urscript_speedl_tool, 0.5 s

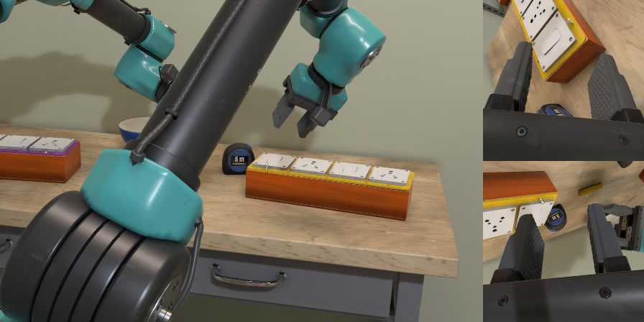R 99 309 1195, -47 81 34, -88 -40 -26, 42. L -49 351 1355, 83 42 -37, -54 76 -34, 52. Camera 506, 1 31 95, 100 -3 0

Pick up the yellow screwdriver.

speedl(in_tool([-0.004, 0.058, -0.037, -0.11, -0.02, 0.48]), a=5) # right
rq_move(141) # right
speedl(in_tool([-0.035, 0.029, -0.067, -0.68, 0.12, 1.04]), a=5) # left
rq_move(114) # left
